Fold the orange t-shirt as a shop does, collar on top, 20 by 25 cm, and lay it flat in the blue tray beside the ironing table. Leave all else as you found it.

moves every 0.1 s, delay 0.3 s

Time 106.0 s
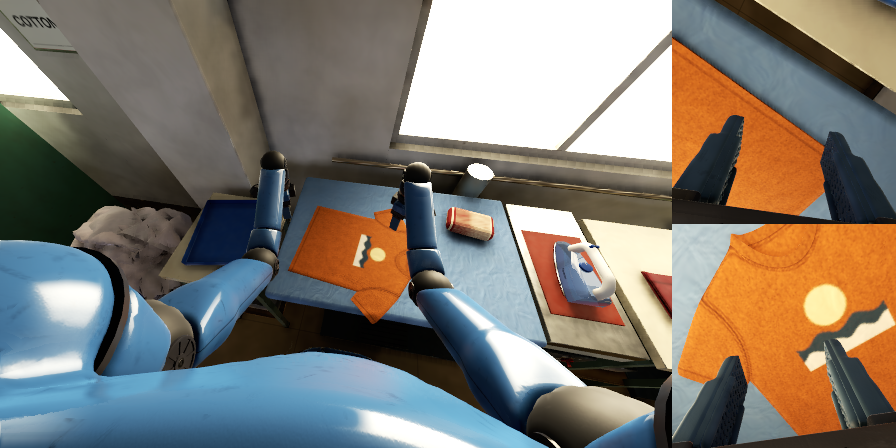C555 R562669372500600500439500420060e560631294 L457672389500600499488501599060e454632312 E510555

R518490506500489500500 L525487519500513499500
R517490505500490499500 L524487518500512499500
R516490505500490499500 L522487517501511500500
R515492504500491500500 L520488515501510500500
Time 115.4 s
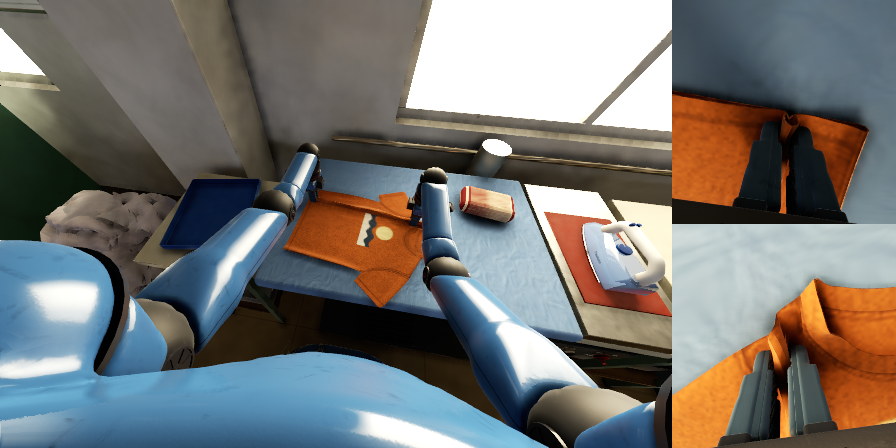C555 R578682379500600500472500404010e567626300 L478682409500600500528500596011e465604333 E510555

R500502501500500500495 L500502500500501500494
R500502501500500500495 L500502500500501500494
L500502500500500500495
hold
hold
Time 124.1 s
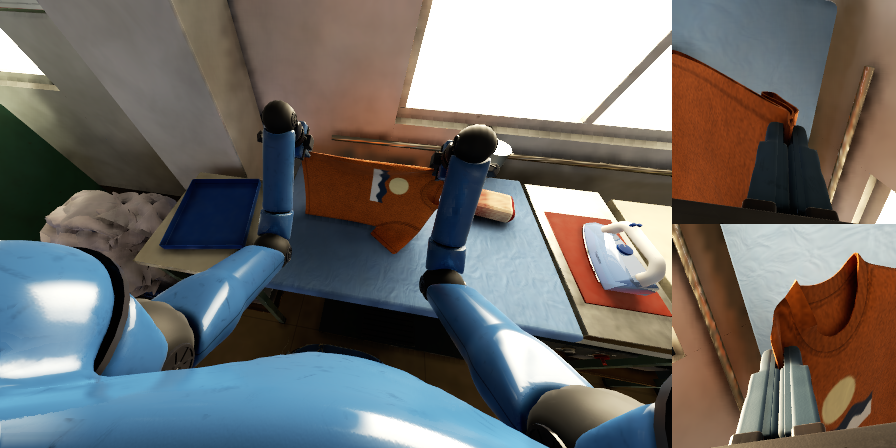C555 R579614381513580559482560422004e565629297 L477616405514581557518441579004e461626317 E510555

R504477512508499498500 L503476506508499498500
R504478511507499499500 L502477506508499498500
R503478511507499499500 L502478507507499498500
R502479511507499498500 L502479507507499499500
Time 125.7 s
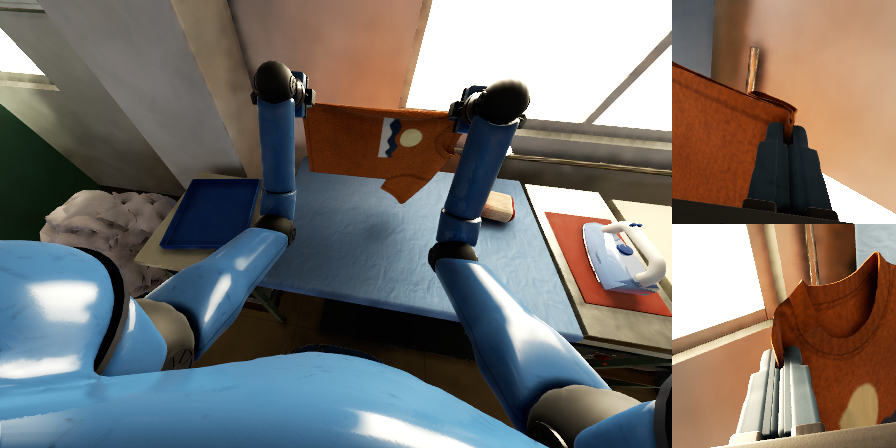C555 R584582400514555582490583446004e569615308 L480582418514555582509417555004e464615326 E510555

hold
hold
hold
hold
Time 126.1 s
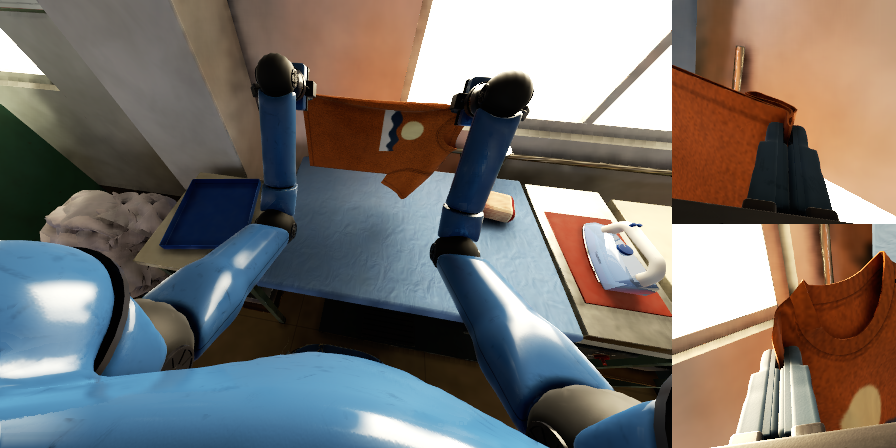C555 R584579402513553584492585448004e569614309 L481579420514553584509415552004e465614327 E510555

hold
R500499499 L499499499
hold
hold
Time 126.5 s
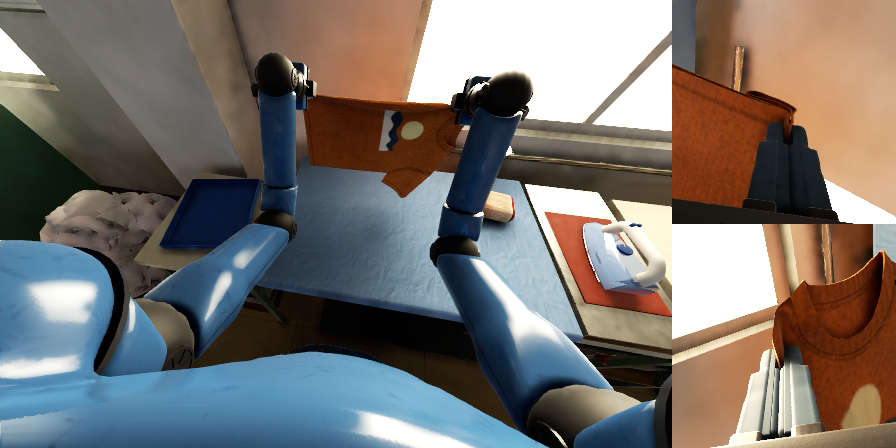C555 R584579402514553584492585448004e569614309 L481579420514553584509415552004e465614327 E510555

hold
hold
hold
hold
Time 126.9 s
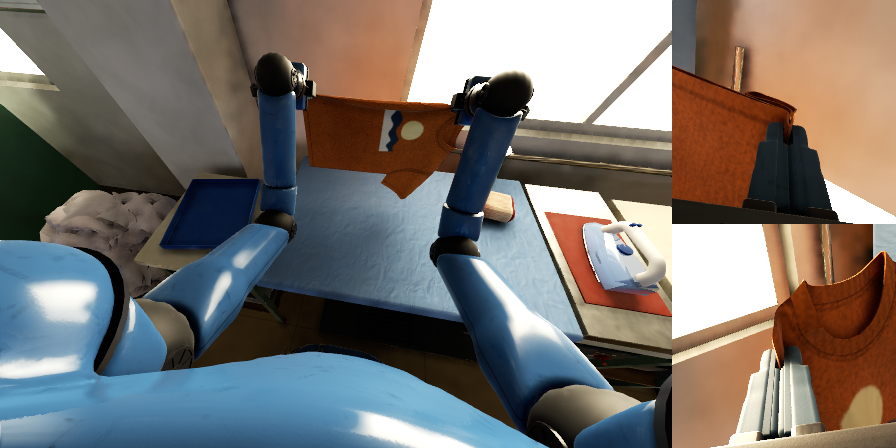C555 R584579402513553584492585448004e569614309 L481579419514553584509415552004e465614327 E510555

hold
hold
hold
hold
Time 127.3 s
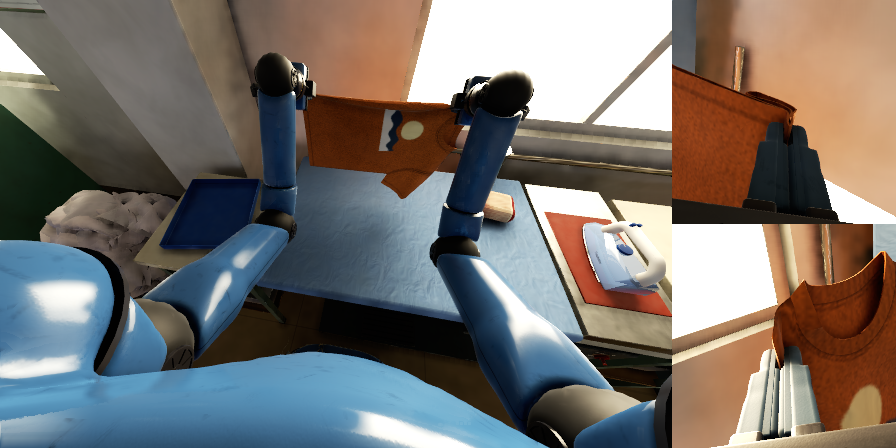C555 R584579402513553584492585448004e569614309 L481579420514553584509415552004e465614327 E510555

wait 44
R499503498 L499504498
R499508497 L499509497
R499511496 L499511496
R500512496 L499511496
R500512495 L499512495
R499512495 L499513495
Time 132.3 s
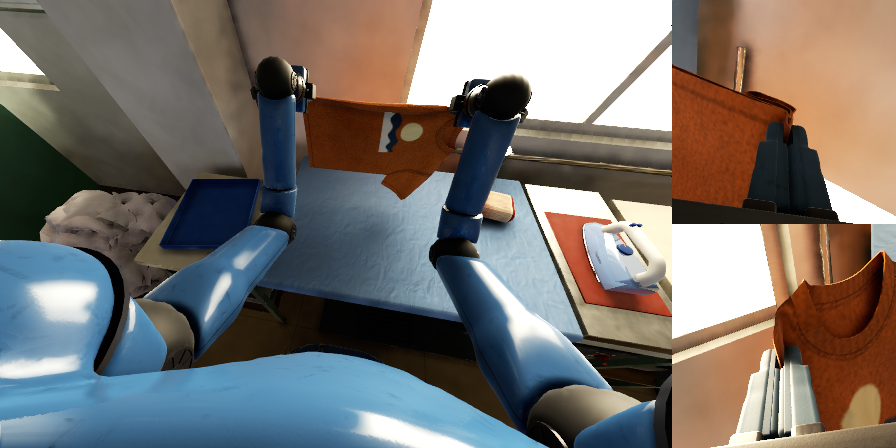C555 R584581401513553584492585448004e569617307 L480582419514553584509415552004e464617325 E510555

R499513494 L499513494
R499514493 L499513493
R499513493 L499513493
R499514492 L499514492
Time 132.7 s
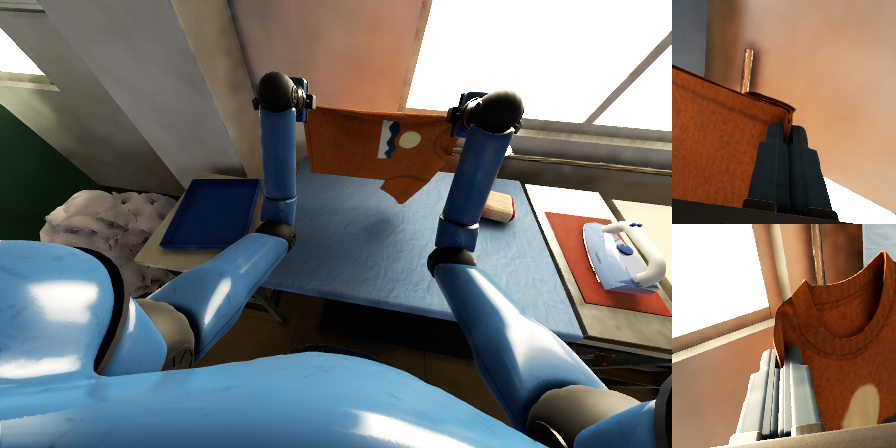C555 R584586400513553584492585448004e568620304 L480586417514553584509415552004e464620322 E510555

R498514491 L498514491
R498514490 L498514491
R498514489 L498514489
R498514488 L498514488
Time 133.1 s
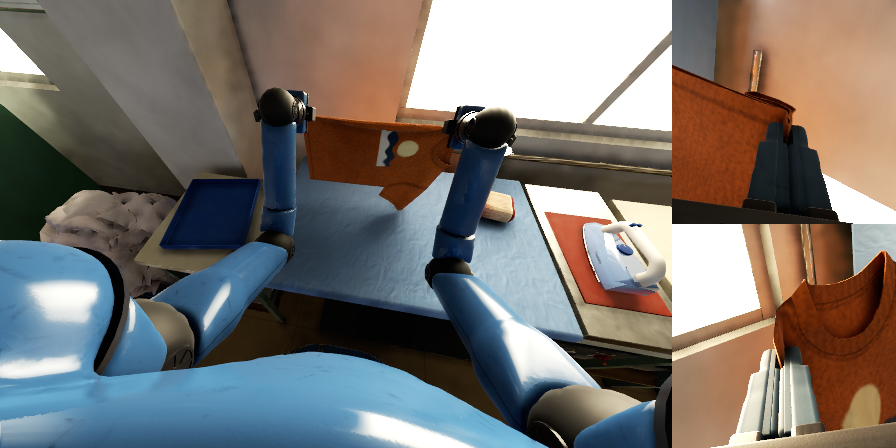C555 R583593396514553584492585448004e567627298 L480593413514553584509415552004e463627316 E510555

R498514487 L498514487
R498514486 L497514486
R498514485 L497514485
R497514485 L497514484
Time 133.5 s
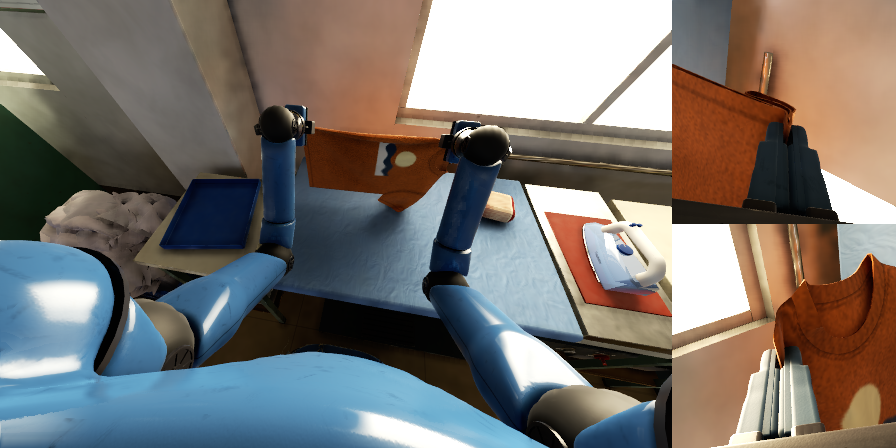C555 R582600391514553584492585448004e566632292 L479600409514553584509415552004e462632310 E510555

R497515485 L497515484
R498515484 L497515485
R498515484499500500500 L497516485499500500500
R497516484 L497516484
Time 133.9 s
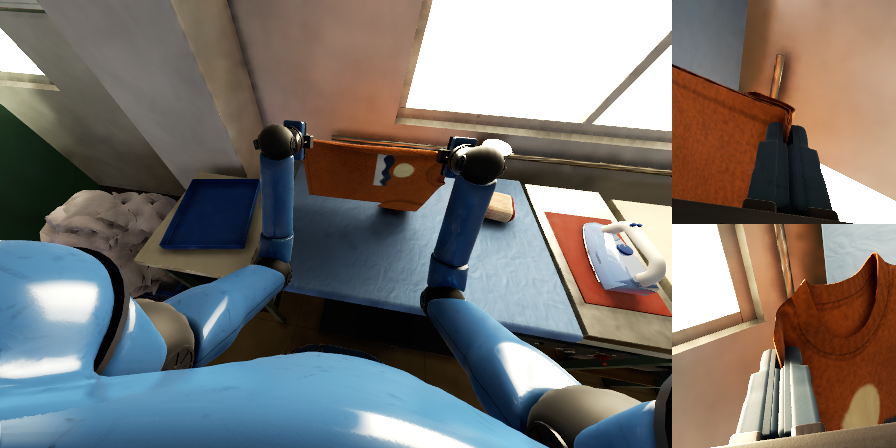C555 R581606385513553584492585448004e565638285 L478606402514553584509415552004e460638302 E510555

R497516484499500500500 L497516483499500500500
R497516483499500500500 L497516483499500500500
R497516483 L497516483499500500500
R497516483499501500500 L497516483499500500500
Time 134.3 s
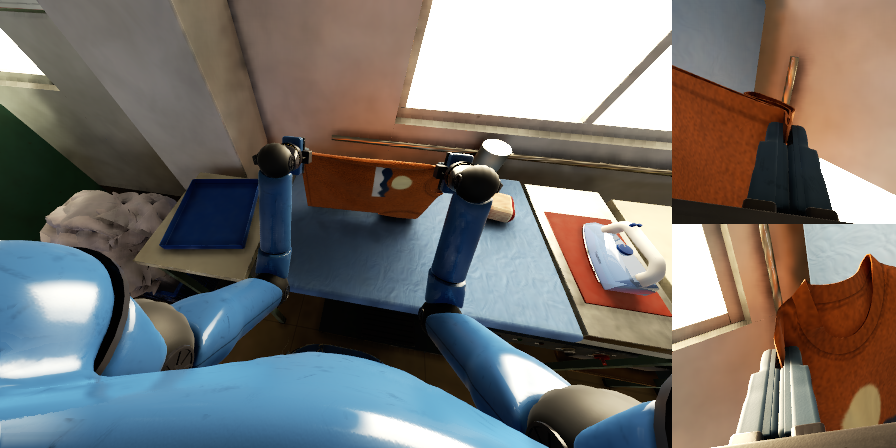C555 R580614378513554583492584447004e564643276 L476614395514554583509416553004e459643294 E510555

R497516483 L497516483499500500500
R497516483499500501500 L497517483498500500500
R497516482498500501500 L497516483
R498517482 L497516483499500501500
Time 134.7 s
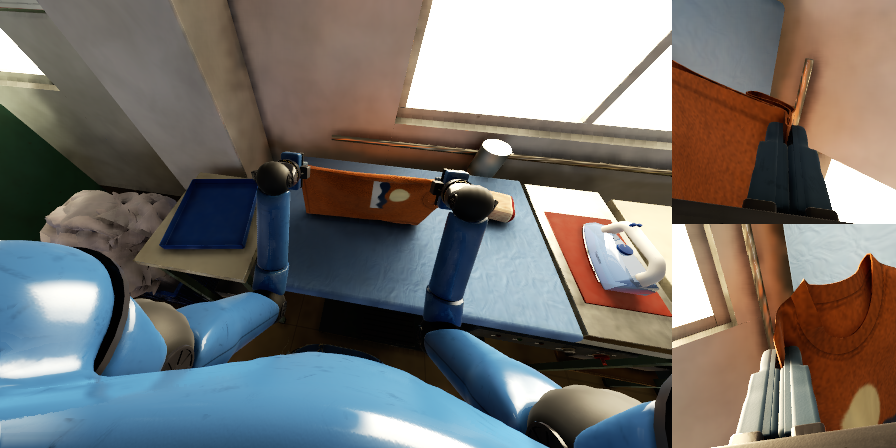C555 R579620371514555583491584446004e563646269 L475620389514555583509416554004e458647287 E510555

R497517482499500500500 L497516482499500501500
R497517482 L497517482499500500500
R497516482499500500500 L497517482499500500500
R497516482 L497517482
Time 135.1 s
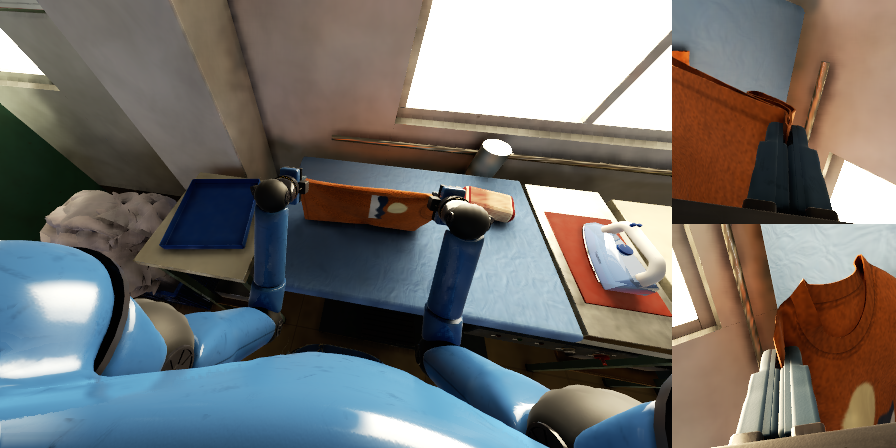C555 R577628363514557581490582444004e561651256 L474628380514557581509418556004e455651274 E510555

R497516483499500500500 L497516482498500500500
R497517482498500500500 L497516482
R497517482498500500500 L497517483498500500500
R497517482498500500500 L497517483
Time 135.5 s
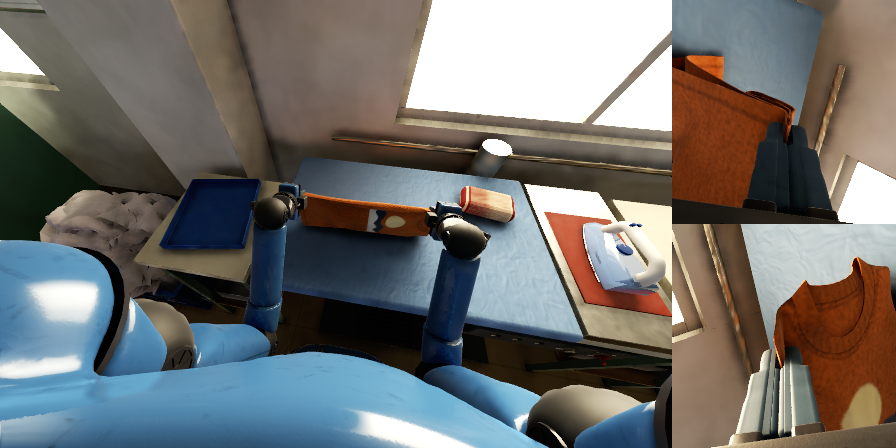C555 R576636355513558580490582443004e559653245 L473636372514558580510419557004e453653263 E510555

R497517483 L496516482498500501500
R497516483498500501500 L496516482
R498516482 L497516483498500500500
R498516483498500500500 L497516483498500500500
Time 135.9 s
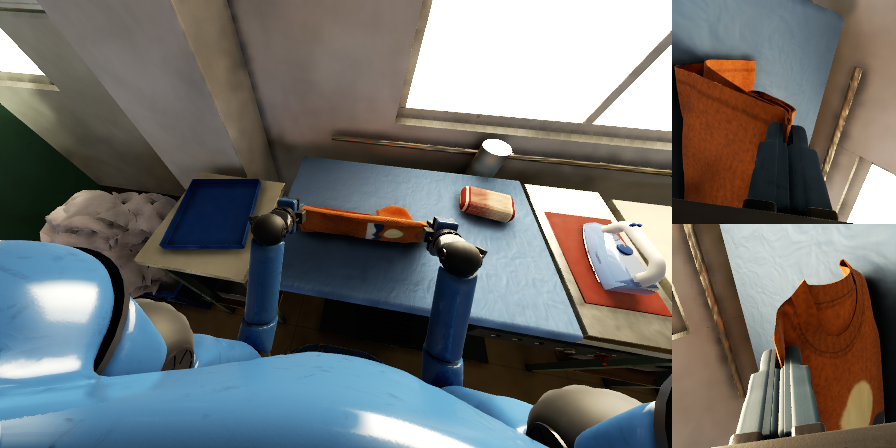C555 R575643347513560579490580440004e558653234 L471644364514560579510420559004e451653252 E510555

R497516483 L497516483
R497516483498500500500 L497516484499500501500
R497515483 L497515484498500501500
R497515484498500501500 L497515483498500500500
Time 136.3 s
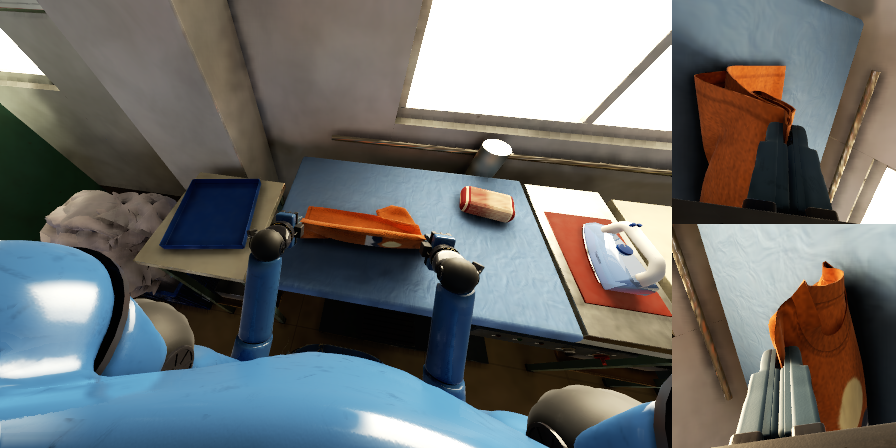C555 R574650339513562577490578438004e556653224 L470651357513562577510422562004e449653241 E510555

R498515484 L497515484498500500500
R498514484499500500500 L497514484
R497513485498500500500 L498514484498500500500
R497513485 L498513485
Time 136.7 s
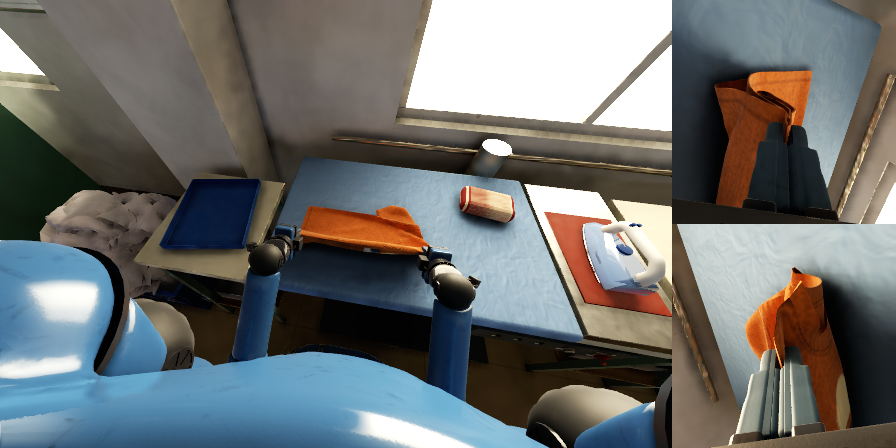C555 R572657332512565575489576436004e555651214 L469658349513564575511424564004e447651232 E510555

R498513485499500500500 L497513485499500501500
R498512485499500500500 L497513485498500501500
R498512485498500500500 L497512485
R497512486 L498511486499500500500
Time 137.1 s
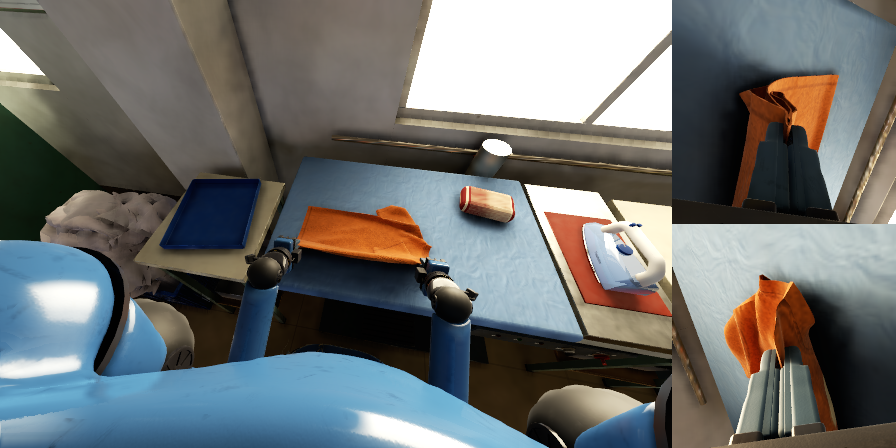C555 R571663325512566574489575435004e554648205 L468664343513566574511425565004e446648223 E510555

R497511486499500500500 L498511486499500500500
R498510486499500500500 L497510487
R498510487498500500500 L497510487499500500500
R498510488 L498510488498500500500
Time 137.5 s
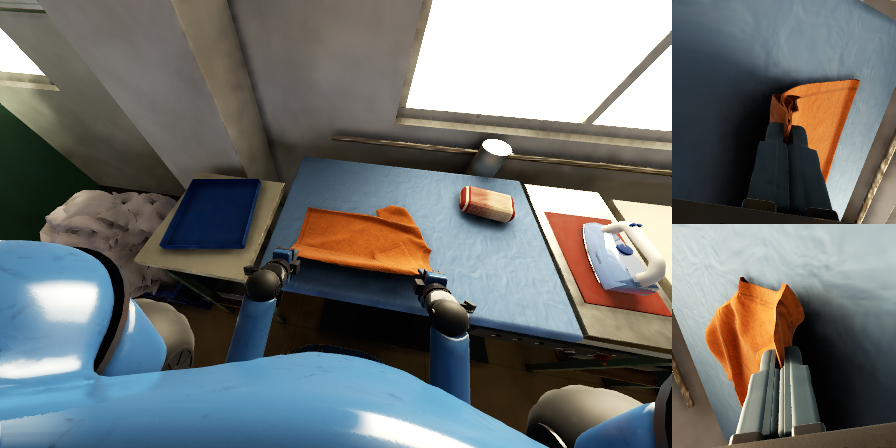C555 R570669319512568573489574433004e553645198 L467669336513568572511426567004e444645216 E510555

R498509488499500501500 L498509488
R498508488 L498508489
R499507489499500500500 L498508489499500501500
R499507490 L498507490
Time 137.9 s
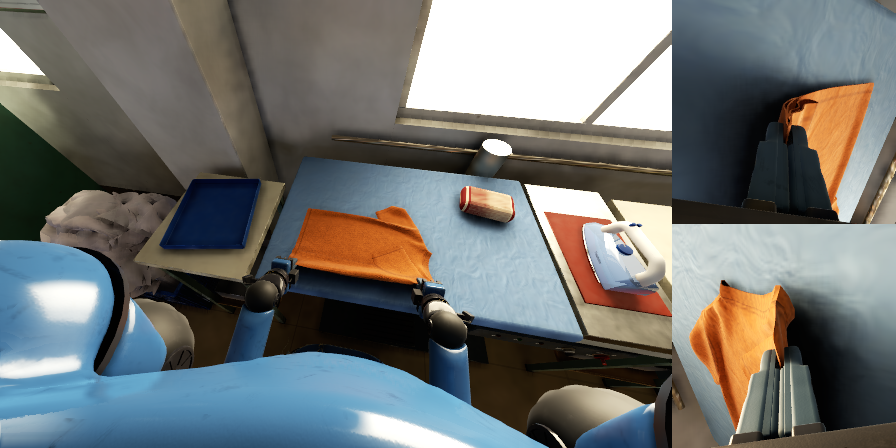C555 R569673313512569571489572432004e552643192 L466674331513569571511428568004e443642210 E510555

R498507491499500500500 L498506490499500500500
R498506492 L499506492
R499503495 L499503495
R500501498
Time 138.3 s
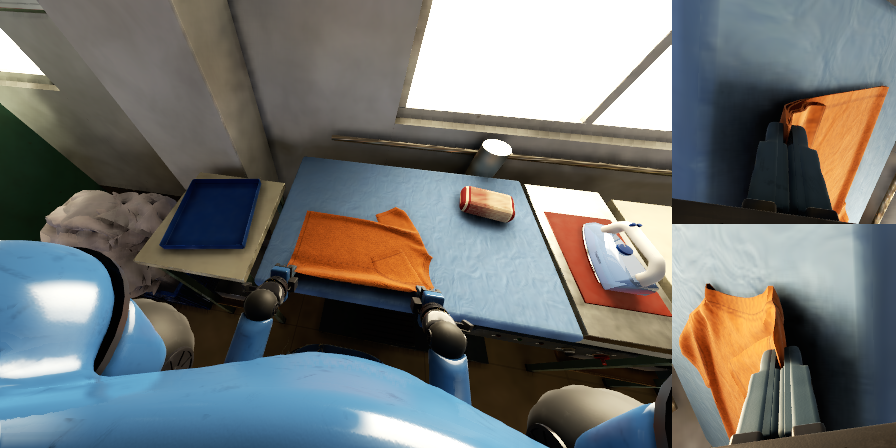C555 R569677308512570570489571431004e552640188 L465677326512570570512429569004e442640206 E510555

L500500500
hold
hold
hold
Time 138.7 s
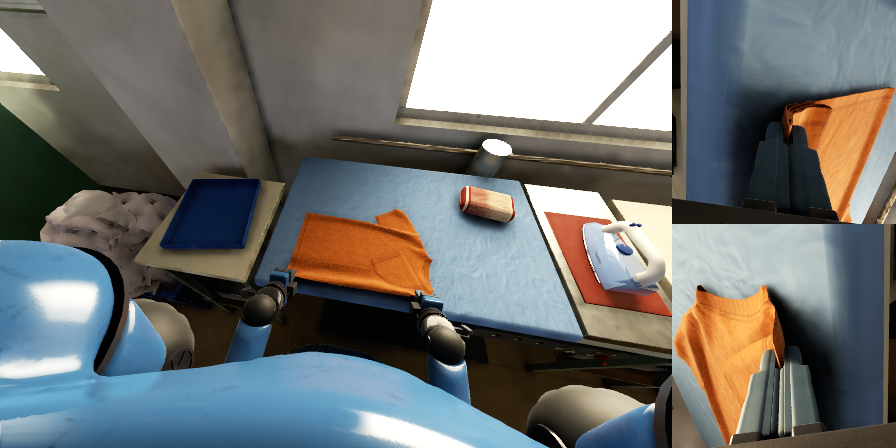C555 R568678307512570570489571431004e552639186 L465678324512570570512429569004e442639205 E510555

hold
R501500500 L501500501
hold
L500500500
R500500500
hold
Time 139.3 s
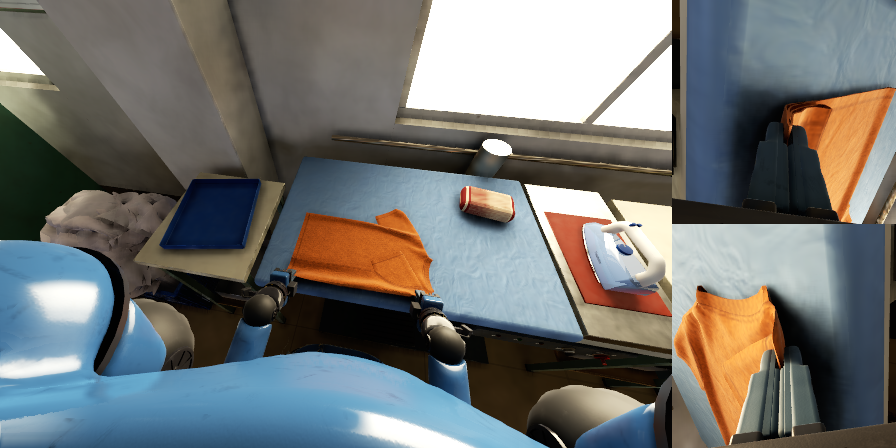C555 R568678307512570570488571431004e551639186 L465678324512570570512429569004e441639205 E510555

R500499500500500500516 L500499500500500500516
L500498500
R500498500
L500499500
hold
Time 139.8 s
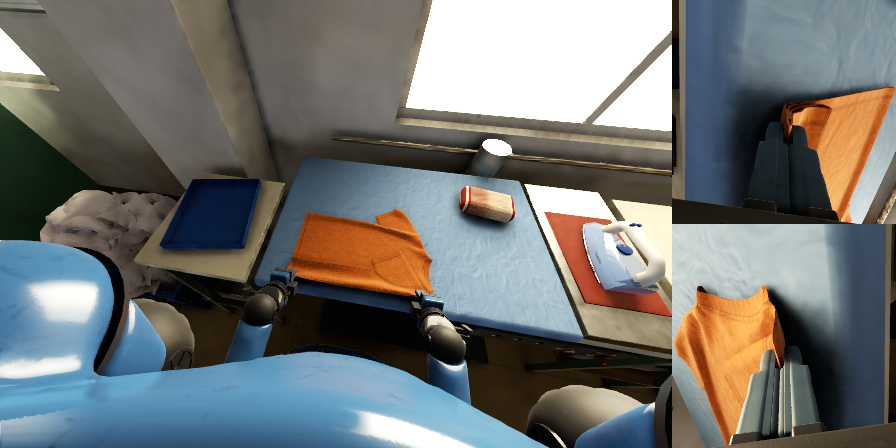C555 R568678307512570570488571431004e551639186 L465678324512570570512429569004e441639205 E510555

R500500500
R499500497 L499499497
R498499490 L498499490
R498498485501500500500 L497498485501500500500
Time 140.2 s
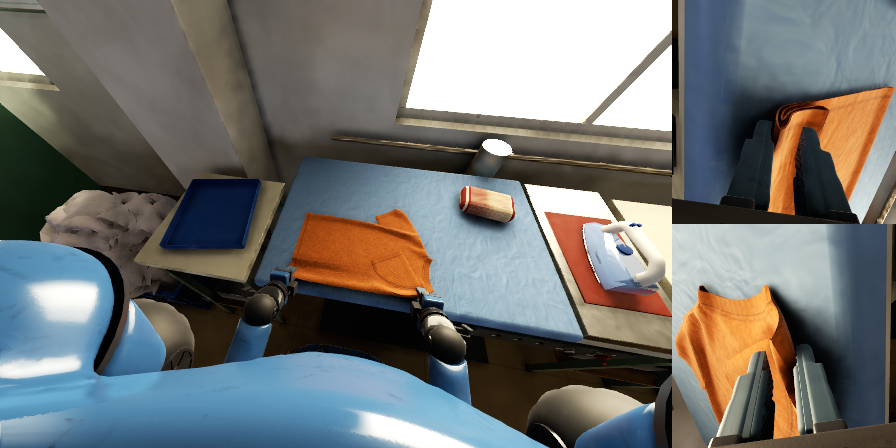C555 R568678307512570570488571431020e552639186 L465678324512570570512429569020e441639205 E510555

R497496484503500500500 L497496484502500500500
R497495485503500499500 L498495485503500499500
R498493489502500499500 L498494489503500499500
R499490494503500500500 L499490494503500500500
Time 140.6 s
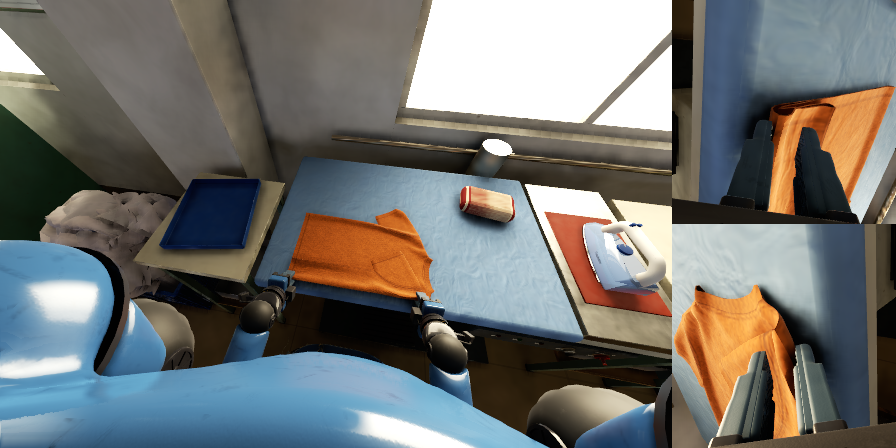C555 R567677301512569572488572432020e551635180 L464677319512569571512428568020e440635199 E510555

R500486500505500500500 L500486500504500499500
R501484504505500499500 L501484503505500499500
R501483506504500499500 L501483506505500499500
R501484508503500499500 L501484508503500499500
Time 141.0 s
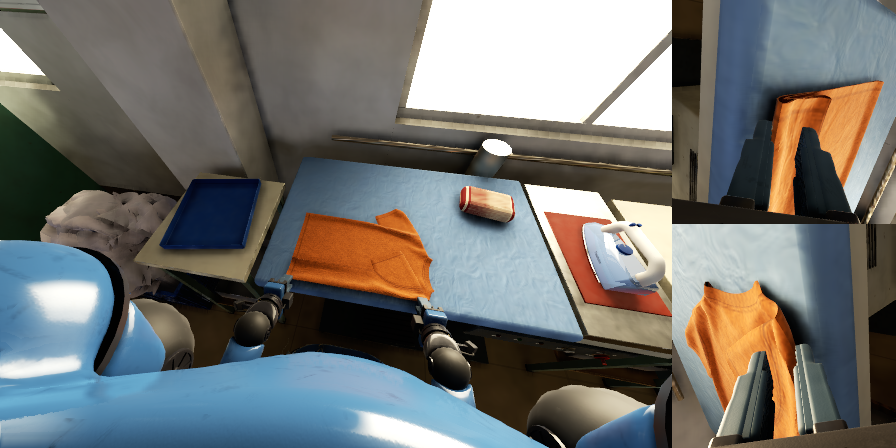C555 R567672298512565575489576436020e551631175 L463673316513565575511424564020e438631194 E510555

R502487511 L502487511
R503491513 L502490513
R503492514 L502492514
R502494513 L502494514
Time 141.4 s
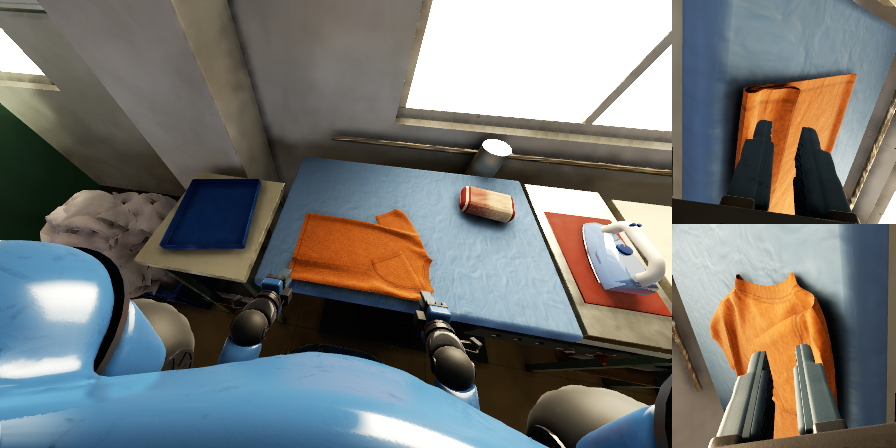C555 R567666302513561578490579439020e552632177 L464666319514561578510421561020e439632196 E510555

R502495512 L503496513
R502497509 L502497509
R501499504
hold
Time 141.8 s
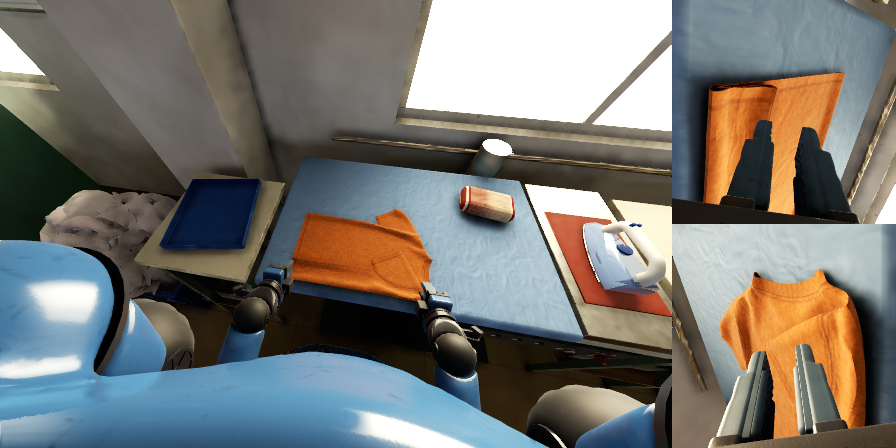C555 R569663308513561578490579439020e552637183 L465663325514562578510421561020e441637202 E510555

hold
hold
hold
R499498508498500501520 L501499506498500501516
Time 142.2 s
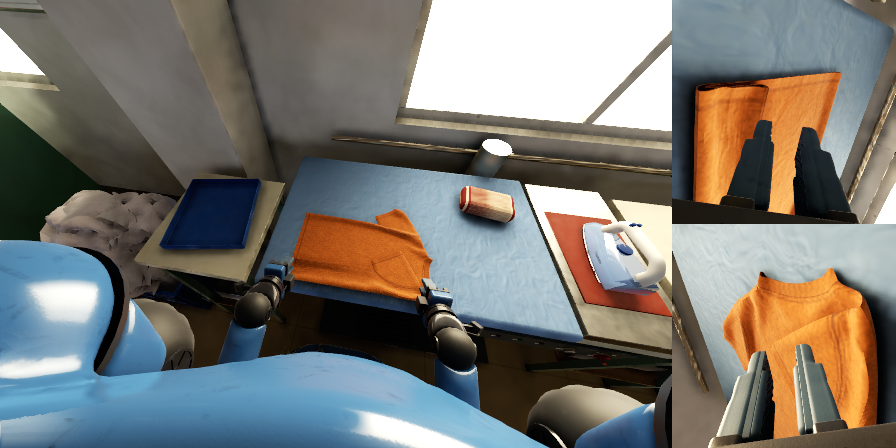C555 R569663309513561578490579439020e551638185 L465663326514562578510421561020e441638203 E510555

R499497516496500501500 L502498512496500501500
R499497521494500501500 L503498516494500501500
R498497523493500501500 L503498517493500501500
R498496525493500501500 L504498519493500501500
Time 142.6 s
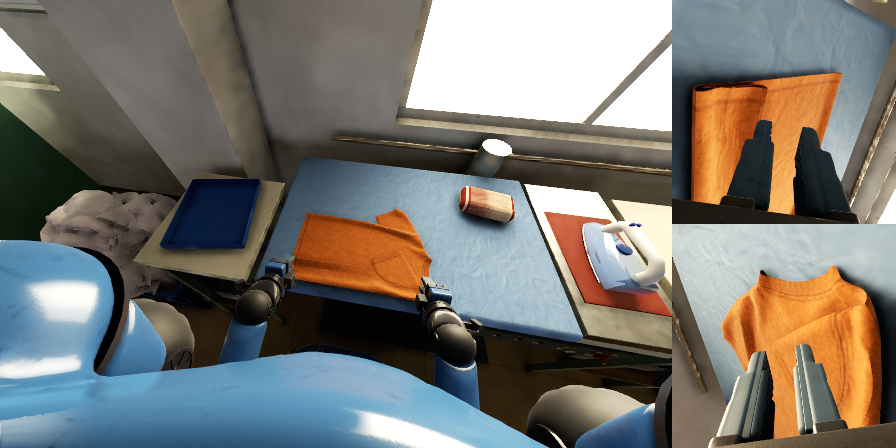C555 R569662312512564576489577437020e553641190 L466662329513564576511423563020e442641208 E510555

R498497526492500501500 L504498520492500502500
R497497528491500502500 L504498521491500502500
R497497530491500502500 L504499522491500502500
R497498532491500502500 L504500524490500502500
